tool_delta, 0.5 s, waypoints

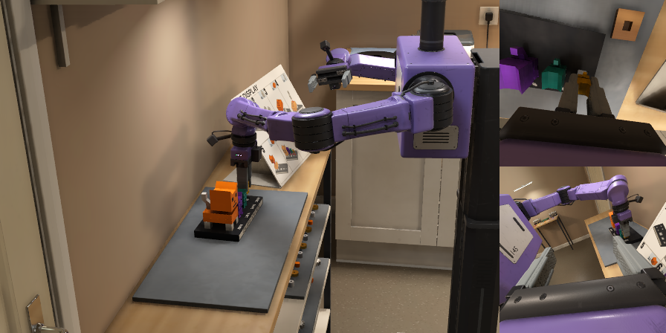R 211 619 2127, -28 7 -96, -94 19 29, 94. L -48 818 1850, -3 100 1, 28 0 96, 19. Base. Camera 893, -2 38 92, 100 4 0

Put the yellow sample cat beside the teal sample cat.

R500500500 L500500512500500500490 B500500500
